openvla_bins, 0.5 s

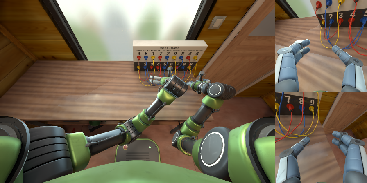R 418 -66 638, 46 -28 84, 88 3 -47, 59, tips 0 -39 146, 12 38 147, -12 37 147. L 121 -85 614, -46 -28 84, 88 -1 48, 59, tips 0 39 146, 12 -37 147, -12 -38 146. Base. Head 0 56. Camera 639, 0 -56 -83

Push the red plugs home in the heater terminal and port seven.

128 128 128 128 128 128 121 128 128 128 128 128 128 128 128 128 128 129 128 128 128 128 121 128 128 128 128 128 128 128 128 128 128 128 128 128 128
